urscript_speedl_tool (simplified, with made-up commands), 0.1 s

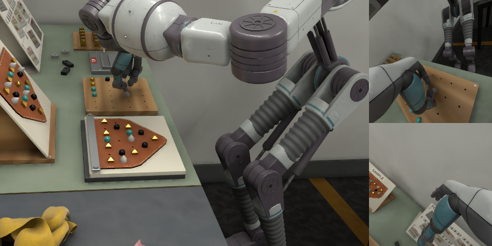R -387 157 1515, 0 100 0, -91 0 -41, 119, tips 21 -14 152, 30 130 154, 6 130 155. L -122 542 1381, -2 100 -4, -39 -5 -92, 7, tips 24 -39 133, 27 -78 135, 9 -54 93. Camera 1357, 3 42 91, 100 -8 0

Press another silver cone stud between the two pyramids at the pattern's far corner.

right: speedl(in_tool([-0.001, 0.000, 0.000, 0.00, 0.00, 0.00]), a=5)
right: rq_move(0)
right: set_thumb([0.000, 0.000, 0.000])
right: set_index([0.000, 0.000, 0.000])
right: set_middle([0.000, 0.000, 0.000])
left: speedl(in_tool([0.000, -0.001, 0.000, 0.00, 0.00, 0.00]), a=5)
left: rq_move(239)
left: set_thumb([0.000, 0.000, 0.000])
left: set_index([0.000, 0.000, 0.000])
left: set_middle([0.000, 0.000, 0.000])
